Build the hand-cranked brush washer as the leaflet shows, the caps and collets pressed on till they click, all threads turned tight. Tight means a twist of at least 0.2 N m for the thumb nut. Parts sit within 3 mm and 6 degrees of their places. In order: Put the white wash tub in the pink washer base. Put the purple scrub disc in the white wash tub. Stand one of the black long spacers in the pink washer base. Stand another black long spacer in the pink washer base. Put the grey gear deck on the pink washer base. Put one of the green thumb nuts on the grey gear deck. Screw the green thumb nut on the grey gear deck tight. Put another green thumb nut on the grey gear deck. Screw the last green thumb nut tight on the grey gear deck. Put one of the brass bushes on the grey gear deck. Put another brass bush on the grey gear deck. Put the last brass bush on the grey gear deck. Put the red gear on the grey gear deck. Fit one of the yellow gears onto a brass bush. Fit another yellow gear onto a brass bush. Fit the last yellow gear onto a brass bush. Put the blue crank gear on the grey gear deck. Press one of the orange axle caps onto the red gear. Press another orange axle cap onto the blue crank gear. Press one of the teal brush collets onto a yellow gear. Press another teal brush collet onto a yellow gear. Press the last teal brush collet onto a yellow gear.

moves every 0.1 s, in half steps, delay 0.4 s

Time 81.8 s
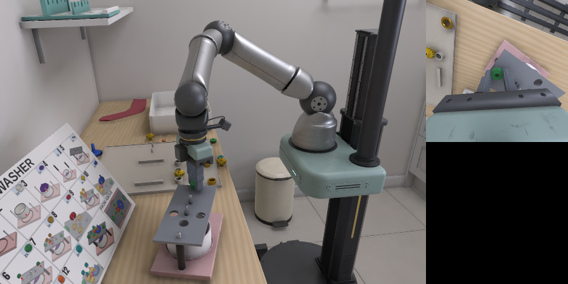C525 R482617433500600500550500413026e500536518

R500502500500616500500
R500502500501616501500e529466475
R500500500501616501500
R500500500500616500500
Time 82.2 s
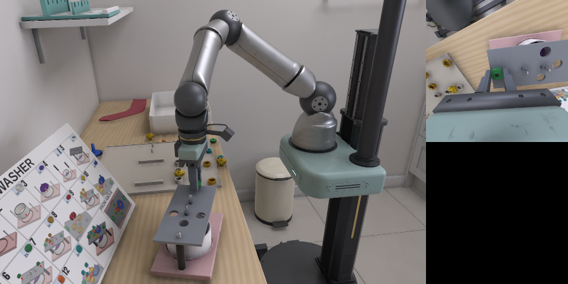C525 R482617432500600500470500405026e506528514

R500500500500616500500
R500500500500616500500e529476472
R500500500500616500500
R500500500500616500500
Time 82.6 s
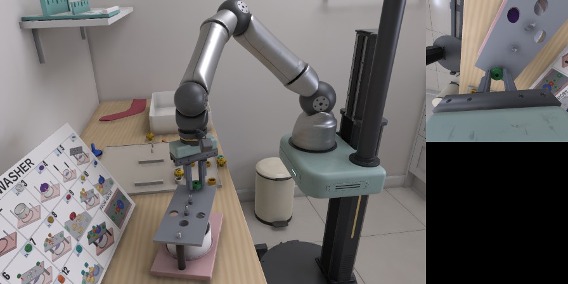C525 R482617432500600500407500464026e512520509

R500500500501616499500
R500500500501616499500e525486474
R500500500500616500500
R500500500500616500500
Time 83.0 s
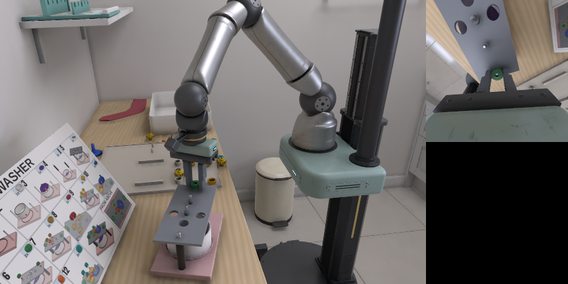C525 R482617432500600500414500551026e519514502

R500500500500616500500
R500500500500616500500e522490477
R500500500500616500500
R500500500500616500500
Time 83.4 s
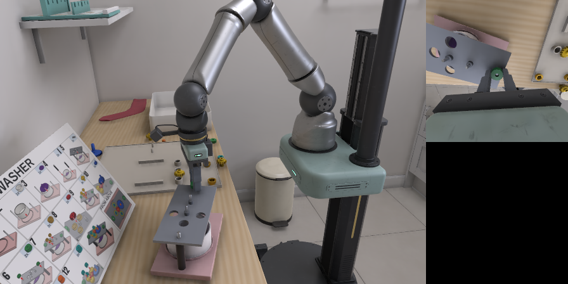C525 R482617432500600500486500599026e526510496

R500500500501608499500
R500500500500566500500
R500500500500522500500
hold
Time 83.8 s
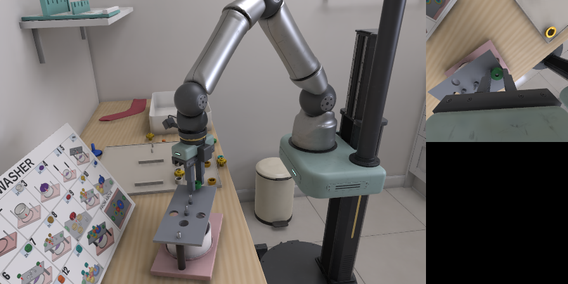C525 R482617432500600500568500573026e531508490

hold
R500500500500500500500
R500500500500500500510
R500500500500500500508
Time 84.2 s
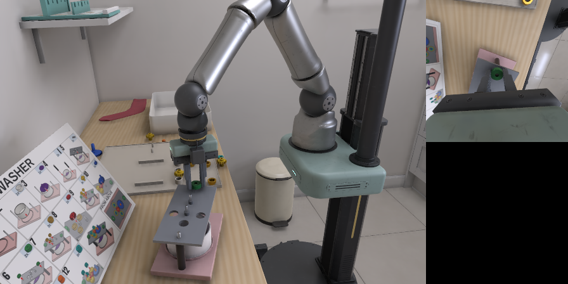C525 R482618433500600500596500529026e534507486

hold
hold
R500500500500492500500
R500500500500450500500e486504515
R500500500500406500500
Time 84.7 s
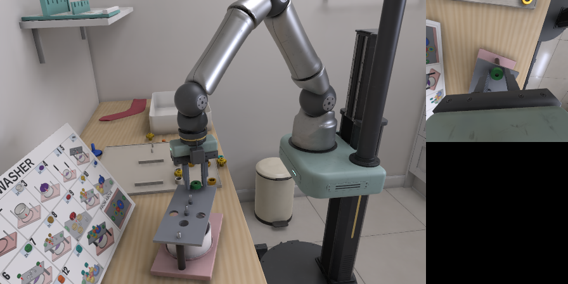C525 R482618432500600500596500529034e534507486

R499500501500388500500
R500500500500384500500
R500500500500384500500e474510528
R500500500500384500500
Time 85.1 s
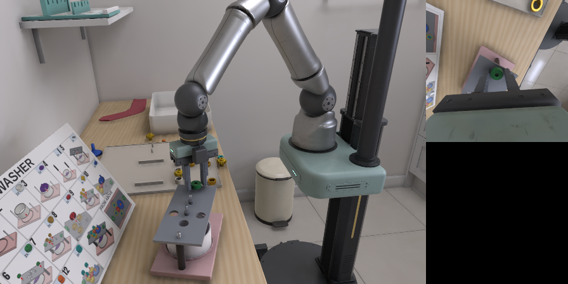C525 R482617432500600500585500553034e533507488

R500500500500384500500
R500500500500384500500
R500500500500384500500e470518529
R500502500500384500500
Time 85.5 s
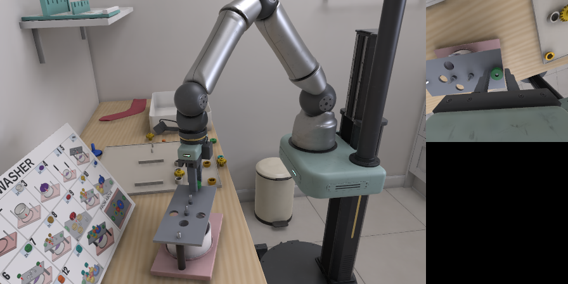C525 R482617433500600500511500599034e528509493

R500500500500386500500
R501500499500386500500
R500500500500384500500e467528529
R500500500500384500500
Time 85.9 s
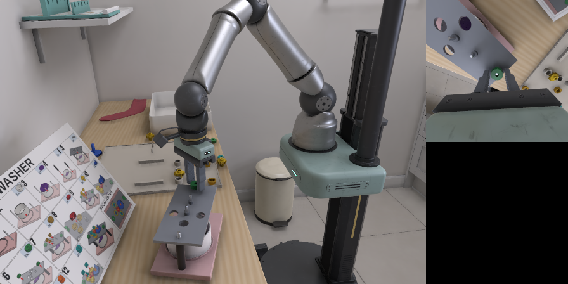C525 R482617432500600500429500571034e522512500

R500500500500384500500
R500502500500384500500e468534528
R499502501500384500500
R500500500500384500500
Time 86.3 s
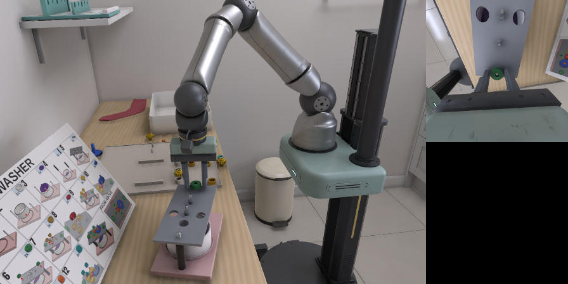C525 R482617433500600500401500489034e515517506

R501500499500384500500e470538524
R500502500500384500500
R501500501500384500500
R501500501500392500482e474538519
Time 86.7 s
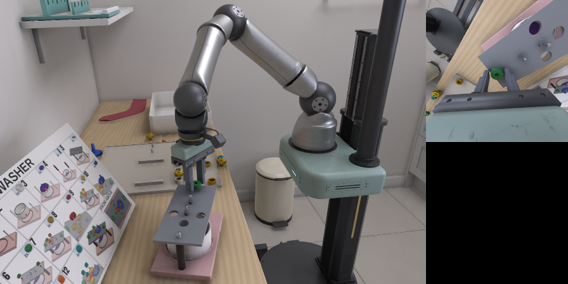C525 R482617433500600500446500416034e509524512

R500500500500434500500
R499502499500478500500
hold
hold
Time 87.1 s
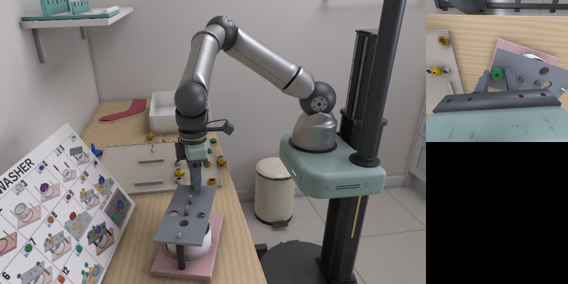C525 R483617433500600500532500405034e503533517

hold
R500502500500550500500
R500502500500600500500
R500502500500616500500e526462484
R499502501500618500500
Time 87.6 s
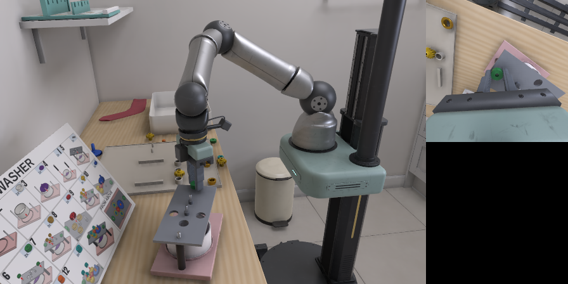C525 R483617433500600500550500413026e500536518

R499502501500618500500
R499502501500618500500e529464478
R499500501500618500500
R499500501501616501500
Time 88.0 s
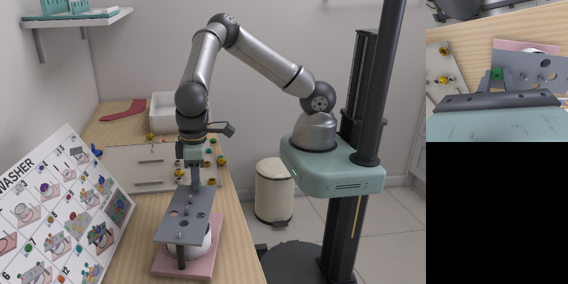C525 R483617432500600500493500400026e504530515

R499500501501616501500e532470472
R500500503501618499500
R500500503501618499500
R500500503503616500500
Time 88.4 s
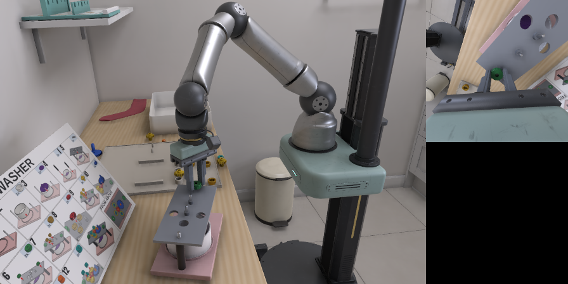C525 R483617432500600499417500444026e511522510

R500500503503616500500e527480471
R500500503501616499500
R501500501500616500500
R501500501500616500500
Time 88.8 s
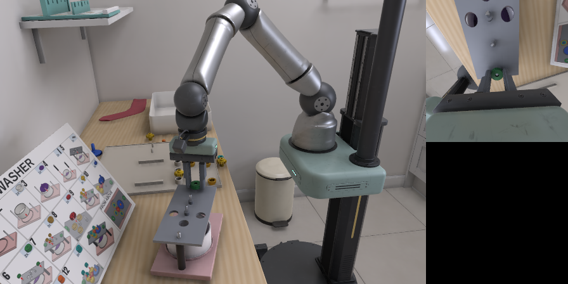C525 R482617432500600499405500530026e518515504

R501500501500616500500
R501500501501618499500e522490477
R501500501501616499500
R501500501500616500500
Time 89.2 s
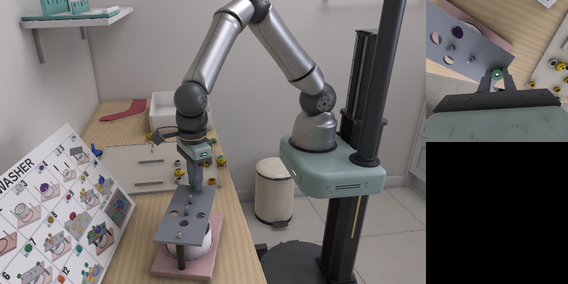C525 R482617432500600500464500593026e524511497

R500500500500616500500
R500500500500608500500
R500498500500566500500
R500498500500522500500
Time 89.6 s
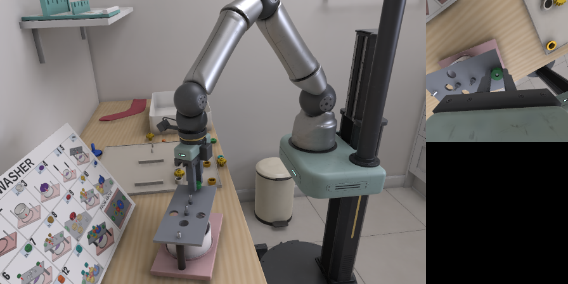C525 R482617433500600500551500586026e529509492

hold
hold
R500498500500500500510
R500498500500500500508
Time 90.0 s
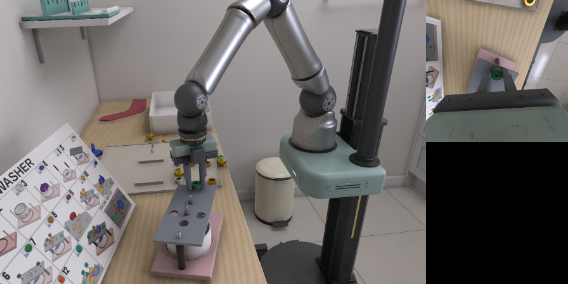C525 R482618433500600500595500530026e534507487

hold
hold
R500502500500474500500
R500502500500426500500e481506518
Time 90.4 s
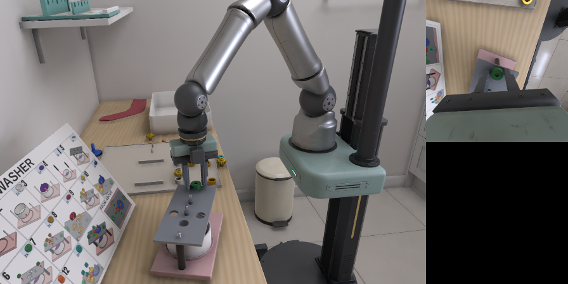C525 R482617433500600500596500529036e534507487

R500500500500394500500
R500500500500384500500
R501500499500384500500
R500500500500384500500e474512528
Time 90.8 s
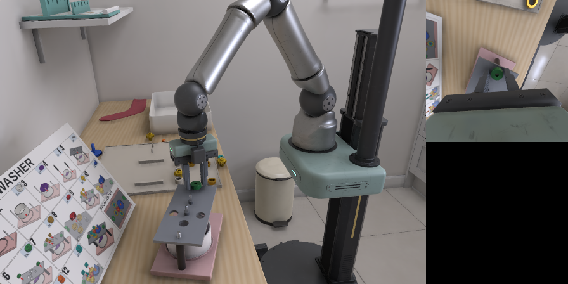C525 R482617433500600500590500544034e534507487

R499500501500384500500
R500502500500384500500
R501500499500384500500e471516528
R500500500500384500500
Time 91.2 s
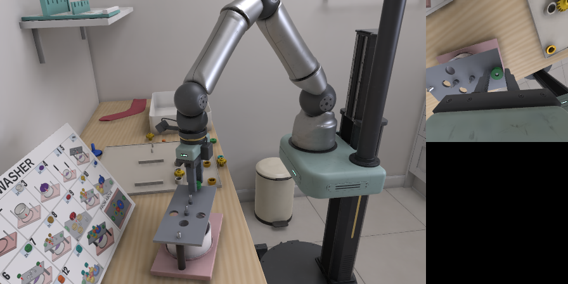C525 R482617432500600500523500597034e529509492

R499500501500384500500
R500500500500384500500
R500500500500384500500e467526529
R500502500500384500500
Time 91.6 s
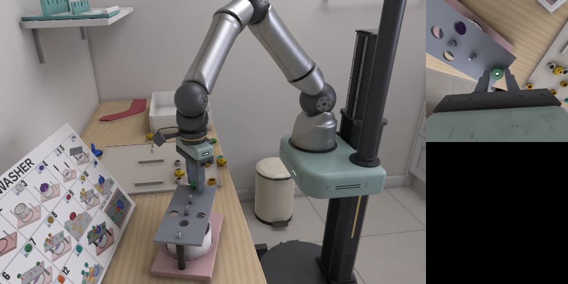C525 R482617432500600500438500579034e523512499

R500502500500384500500
R500500500500384500500e468532528
R500500500500384500500
R500500500500384500500
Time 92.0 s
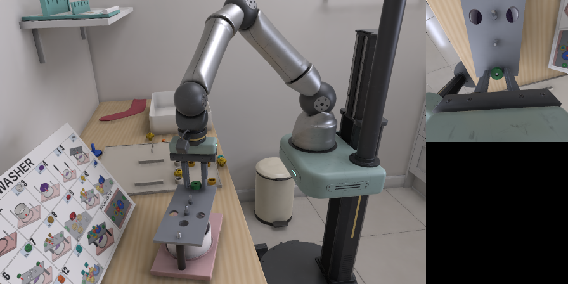C525 R482617433500600500400500500034e516517505

R503500500500384500500e468538525
R500502500500384500500
R499502501500384500500
R500500500500384500500e474542519
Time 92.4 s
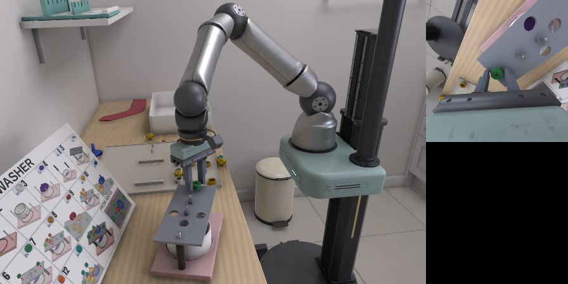C525 R482617433500600500437500422034e509523511

R500500500499410499482
R500500500499458499500
hold
hold
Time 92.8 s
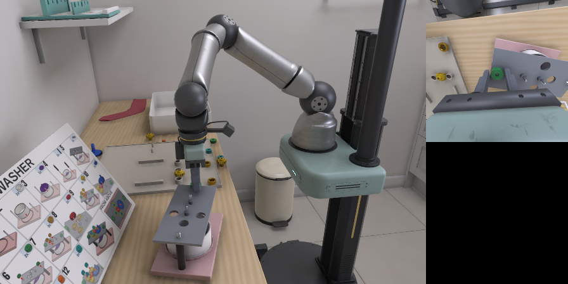C525 R482617433500600500522500402034e503532516

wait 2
R500500500501550501500
R500500500501600501500
R500500500500616500500e525462482
R501500501501616499500
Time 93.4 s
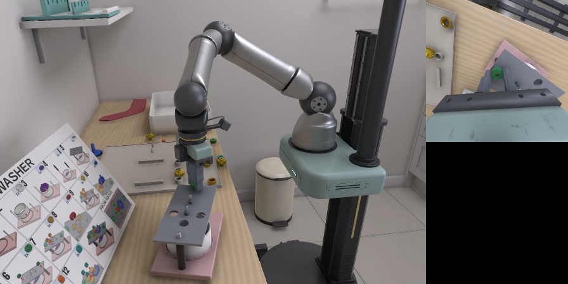C525 R482617433500600500550500413026e500536519

R500500500501616499500
R500500500503610500500e528466476
R500500500503584500500
R500500500500554500500
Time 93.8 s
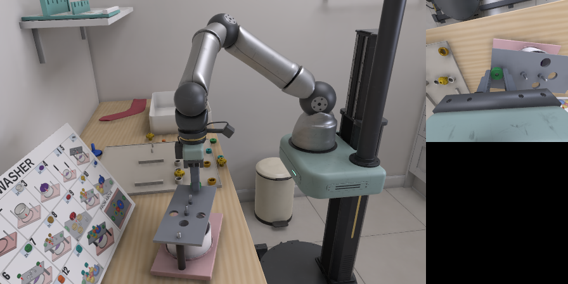C525 R482617433500600499492499400026e504530516

R500500500500540500500
R500500500501538499500
R500500500501538499500
R500500500500544500500
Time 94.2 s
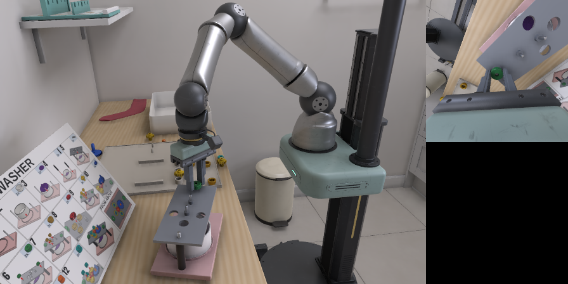C525 R482617433500600500423500436026e510523511

R500500500500572500500e515484484
R500500500501600499500
R500500500501612499500
R500500500500610500500
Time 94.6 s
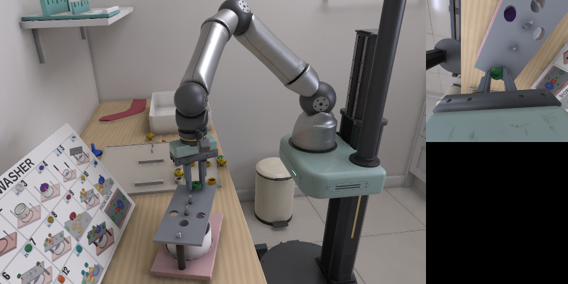C525 R482617433500600500408500462026e512520509

R500498500500584500500e519486482
R500498500500554500500
R500498500500540500500
R500498500500538500500
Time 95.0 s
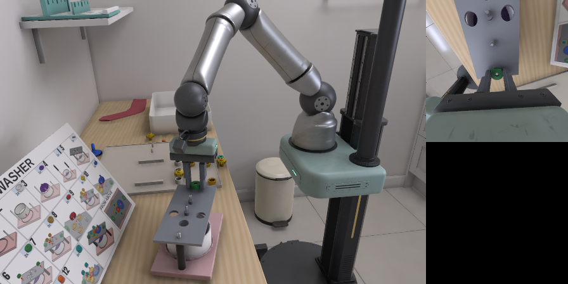C525 R482618433500600500405500530026e518515504

R500498500500538500500
R500498500500544500500
R500498500500572500500
R500498500500600500500
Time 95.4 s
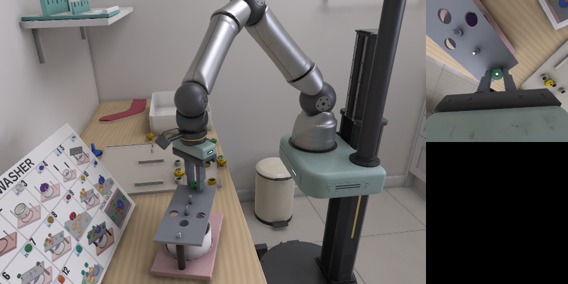C525 R482618433500600500431500572026e521513500

R500498500500612500500e522490477
R500498500500616500500
R500498500500616500500
R500498500500616500500
